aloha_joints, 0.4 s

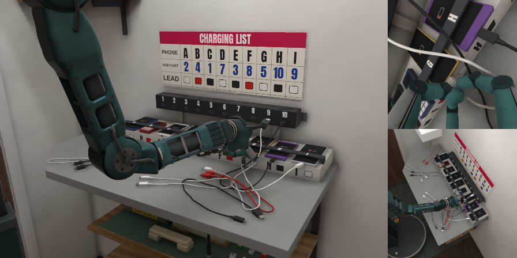R joints -1 7 85 62 -19 116, 612 72 55, 64 21 -74, -69 -24 -68, 9, tips 0 9 127, 14 8 140, -12 7 140. Torso joints 756. Base. Camera -127 -645 491, 57 76 -33, 79 -61 -3
[-0.023, 0.115, 1.481, 1.087, -0.338, 2.025, 0.06, 0.000, 0.009, 0.127, 0.014, 0.008, 0.140, -0.012, 0.007, 0.140, 0.756, 0.000, 0.000, 0.000]

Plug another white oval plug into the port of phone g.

[-0.026, 0.121, 1.445, 1.291, -0.301, 1.820, 0.07, 0.000, 0.010, 0.127, -0.013, -0.007, 0.116, 0.014, -0.008, 0.116, 0.756, 0.000, 0.000, 0.000]
